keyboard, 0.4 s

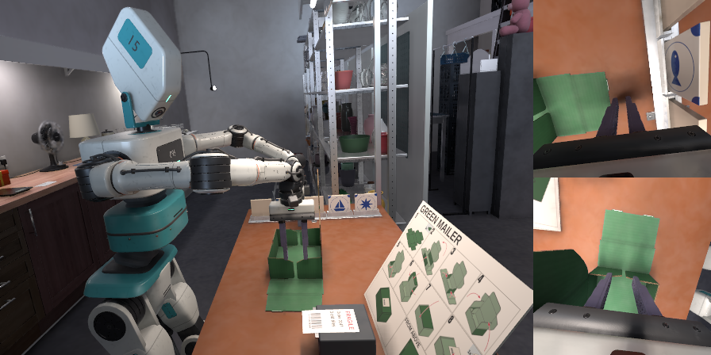R 49 469 948, 1 100 0, -99 1 13, 47. L 101 527 1360, 1 100 0, 13 0 99, 18. Base. Camera 552, -2 23 97, 100 8 0

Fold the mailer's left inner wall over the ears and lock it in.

R> z3 L> f13 s13
